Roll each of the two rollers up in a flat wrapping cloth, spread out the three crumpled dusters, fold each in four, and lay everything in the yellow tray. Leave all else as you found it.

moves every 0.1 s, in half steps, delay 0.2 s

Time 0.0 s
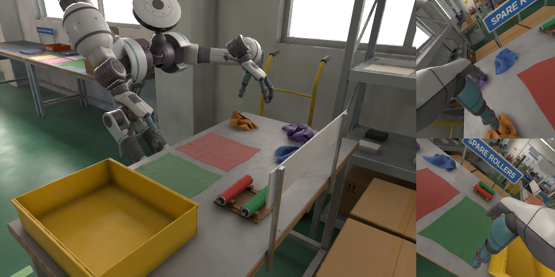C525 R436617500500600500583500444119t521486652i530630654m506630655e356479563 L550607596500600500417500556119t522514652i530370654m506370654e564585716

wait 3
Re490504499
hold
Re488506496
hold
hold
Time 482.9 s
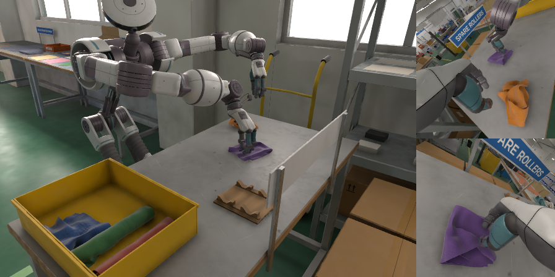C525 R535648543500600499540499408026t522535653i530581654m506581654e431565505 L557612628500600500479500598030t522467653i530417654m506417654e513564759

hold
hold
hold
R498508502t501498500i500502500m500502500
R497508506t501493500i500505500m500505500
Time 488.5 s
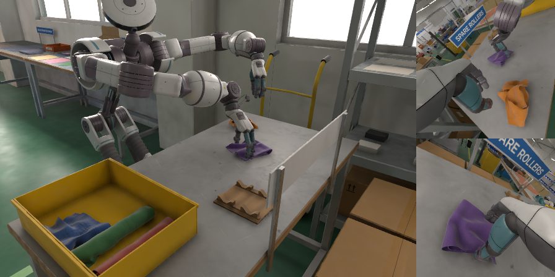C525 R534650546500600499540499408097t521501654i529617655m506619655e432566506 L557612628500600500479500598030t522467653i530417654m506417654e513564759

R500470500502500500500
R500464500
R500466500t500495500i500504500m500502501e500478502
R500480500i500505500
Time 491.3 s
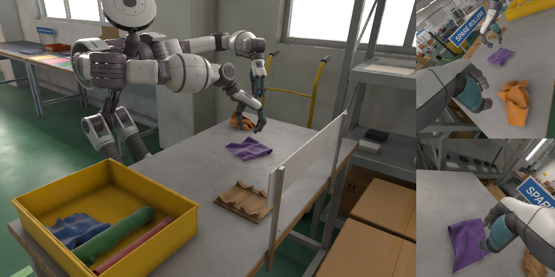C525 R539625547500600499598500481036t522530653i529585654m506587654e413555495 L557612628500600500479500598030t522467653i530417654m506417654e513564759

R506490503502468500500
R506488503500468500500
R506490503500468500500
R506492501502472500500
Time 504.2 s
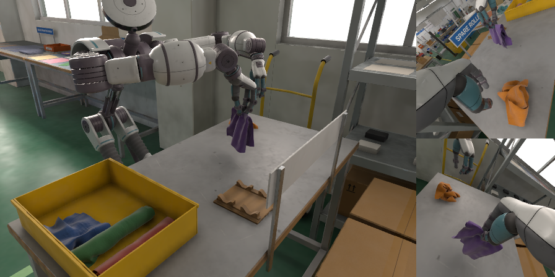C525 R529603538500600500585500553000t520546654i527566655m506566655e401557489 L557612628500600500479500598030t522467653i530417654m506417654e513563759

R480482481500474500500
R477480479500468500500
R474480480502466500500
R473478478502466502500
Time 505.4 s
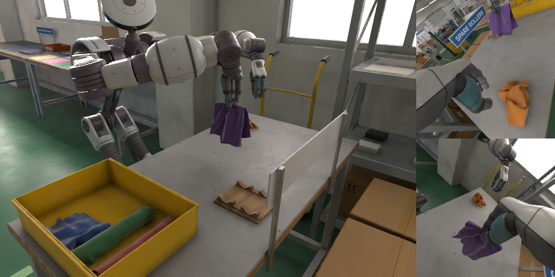C525 R515592526501600500536500593000t520546654i527566655m506566655e401562488 L557613628500600500479500598030t522467653i530417654m506417654e513564759

R465482473500468502500e508494503
R454484465e485496492
R445476458498498502500e454490484 Le500498498
R434482455500510502500e435498477
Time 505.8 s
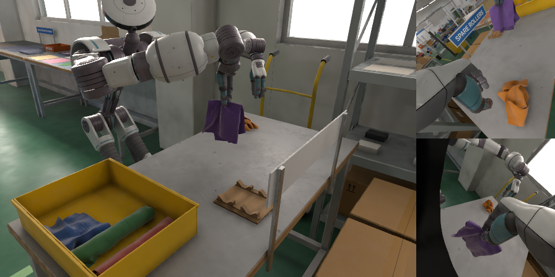C525 R509588521500600501513499599000t520546654i527566655m506566655e403561489 L557613628499600500479500598030t522467653i530417654m506417654e513564759

R432480454500516500500e424494478 Le500492498
R432490452500520502500e418498479
R436482453500522500500
R436492455502522502500
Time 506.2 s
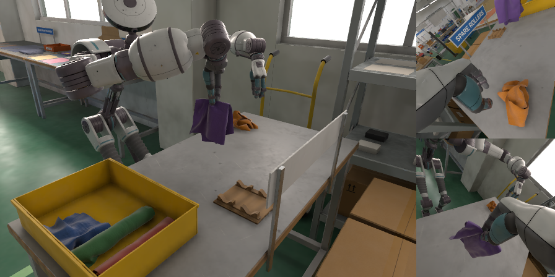C525 R497584511500600500517500599000t520546654i527566655m506566655e391560485 L557612628500600500479500598030t522467653i530417654m506417654e513564759

R436490455502520502500
R436486453500520500500e425496490
R434486453500520500500e420494493
R432486454500520500500e422498495
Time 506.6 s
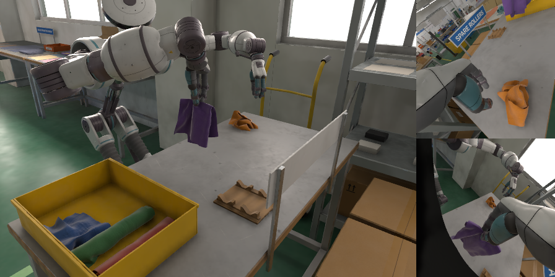C525 R484581502500600500532500595000t520546654i527566655m506566655e374560481 L557612628500600500479500598030t522467653i530417654m506417654e513563759

R434484455500520500500e426500498
R436488455500520502500e429504500
R436488453500520502500e433502503
R434490455500522502500e431502505
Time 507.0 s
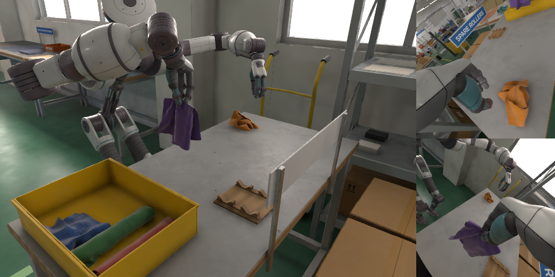C525 R470578492500600500545500589000t520546654i527566655m506566655e358559480 L557612628500600500479500598030t522467653i530417654m506417654e513564759

R434492455500522500500e424504508
R431496456500520500500e430506509
R431500456500520500500e432506511
R431504458500520500500e432506513
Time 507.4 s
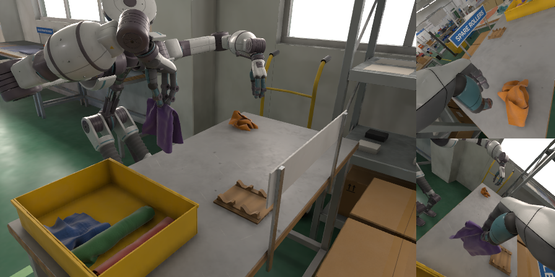C525 R456576482500600500559500581000t520546654i527566655m506566655e343560480 L557612628500600500479500598030t522467653i530417654m506417654e513564759

R433502459500520500500
R431502458500520500500
R431502458500520502500
R431502456500518502500
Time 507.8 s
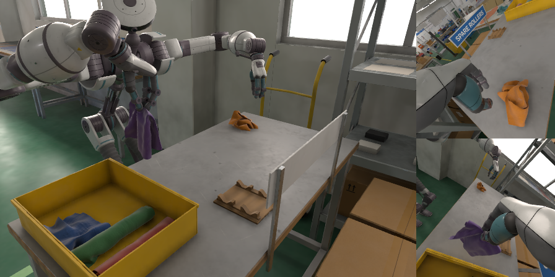C525 R442576472500600500570500572000t520546654i527566655m506566655e328562483 L557612628500600500479500598030t522467653i530417654m506417654e513564759

R431502456500518500500
R431504456500520500500
R431506458500520500500
R434518463498518500500
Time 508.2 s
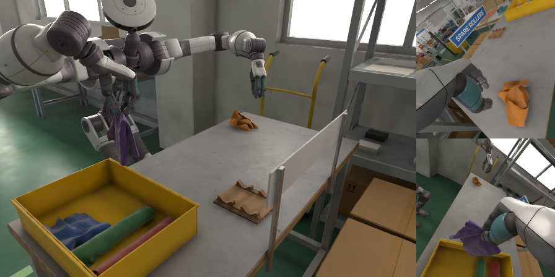C525 R430577464500600500578500563000t520546654i527566655m506566655e316564486 L557612628500600500479500598030t522467653i530417654m506417654e513564759

R438532467498516502500
R445548474500512502500
R452560481500508500500
R461570493500504500500
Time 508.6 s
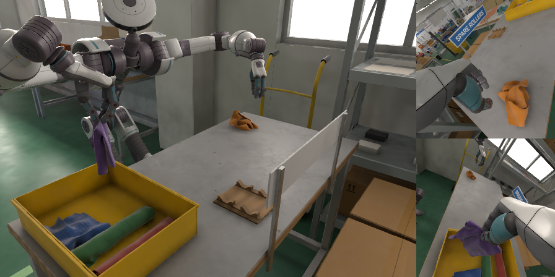C525 R414580455500600500586500550000t520546654i527566655m506566655e305566491 L557612628500600500479500598030t522467653i530417654m506417654e513564759

R469572504500502500500
R476566511
R482556512
R488540511
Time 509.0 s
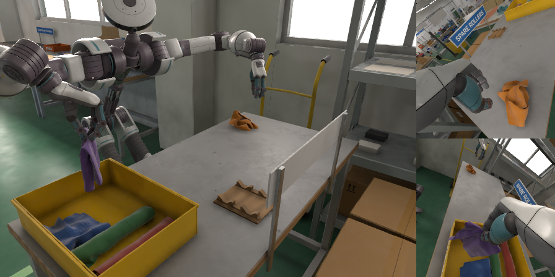C525 R406592452500600500588500547000t520546654i527566655m506566655e295569496 L557612628500600500479500598030t522467653i530417654m506417654e513564759

R493526507
R495514503
hold
hold
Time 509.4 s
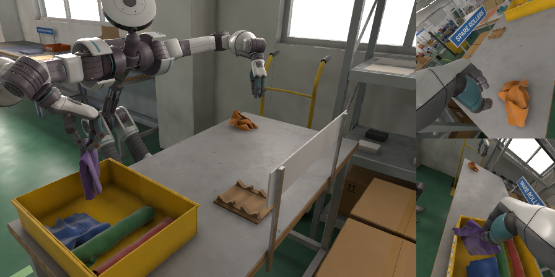C525 R403603455500600500588500547000t520546654i527566655m506566655e290570499 L557612628500600500479500598030t522467653i530417654m506417654e513564759

hold
hold
hold
hold
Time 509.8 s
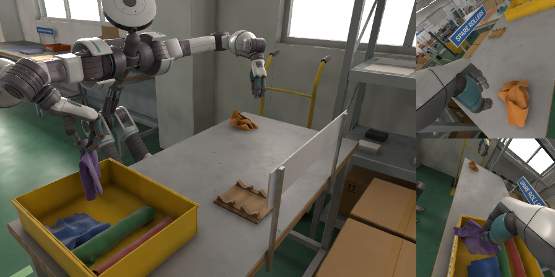C525 R402604455500600500588500547000t520546654i527566655m506566655e290570499 L557612628500600500479500598030t522467653i530417654m506417654e513564759

hold
R505496497500506500500
R507494491500512500500
R512492486500516500500
R512490484500520500500
R515488480500522500500
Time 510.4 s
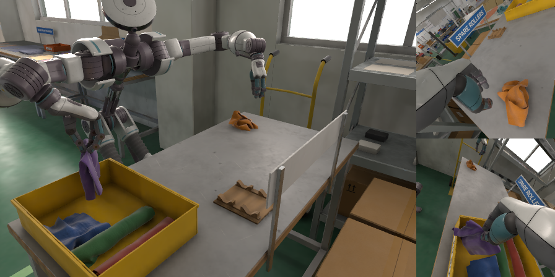C525 R403603454500600500590500544000t520546654i527566655m506566655e290570499 L557612628500600500479500598030t522467653i530417654m506417654e513564759

R517486478498524500500
R517486478498526500500
R517486480500526500500
R514488484500526500500
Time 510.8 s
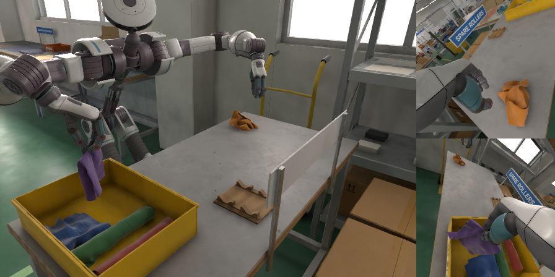C525 R406601450499600500595500531000t520546654i527566655m506566655e291570498 L557612628500600500479500598030t522467653i530417654m506417654e513564759

R512492487498526500500
R505496495498526500500
R500500498498526498500
R500500502500526498500
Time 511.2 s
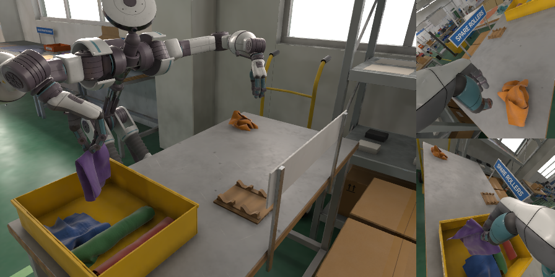C525 R409599446499600500599501510000t520546654i527566655m506566655e292570498 L557612628500600500479500598030t522467653i530417654m506417654e513564759

R500502502500526500500
R500502502498526500500
R500502502498524500500
R498502502500524500500
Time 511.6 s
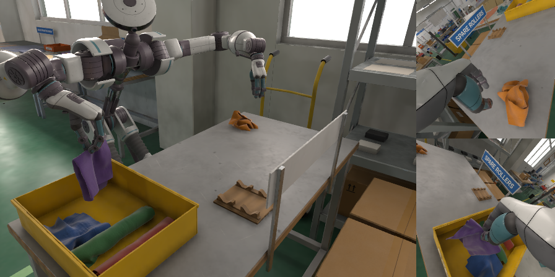C525 R410599446500600500600500491000t520547654i527566655m506566655e289570500 L557612628500600500479500598030t522467653i530417654m506417654e513564759

R497502504500526500500
R497504504500526500500
R497504506498526500500
R493508509498526500500e486506512 Le502500500
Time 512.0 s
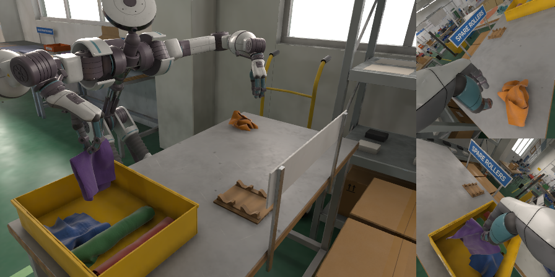C525 R409599446500600500597500475000t520547654i527566655m506566655e286569502 L557612628500600500479500598030t522467653i530417654m506417654e513564759

R490510513500526500500
R486512516500524500500
R485512518500524500500
R485512518500522500500
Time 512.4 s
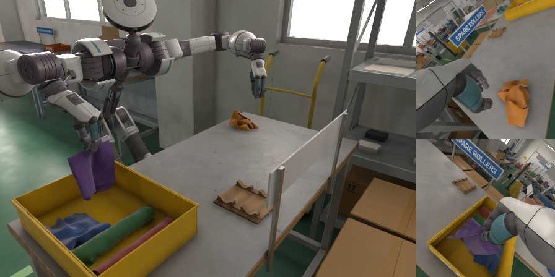C525 R408600448500600500591500457000t520547654i527566655m506566655e282570504 L557612628500600500479500598030t522467653i530417654m506417654e513564759

R488510514500520500500
R490508511500514500500
R493506507500510500500
hold
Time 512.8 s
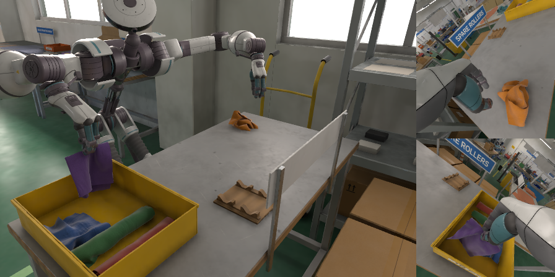C525 R405603452500600500581500441000t520547654i527566655m506565655e278570508 L557612628500600500479500598030t522467653i530417654m506417654e513564759

hold
R500500500
hold
hold
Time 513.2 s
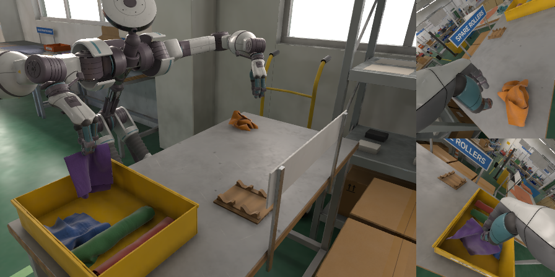C525 R404604453500600500578500438000t520547654i527566655m506565655e277570509 L557612628500600500479500598030t522467653i530417654m506417654e513564759

hold
hold
hold
hold
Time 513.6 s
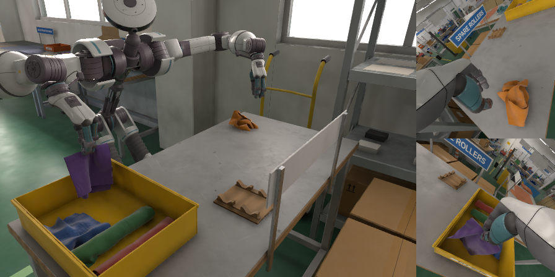C525 R404604453500600500578500438000t520547654i527566655m506565655e277570509 L557612628500600500479500598030t522467653i530417654m506417654e513564759

hold
hold
hold
hold
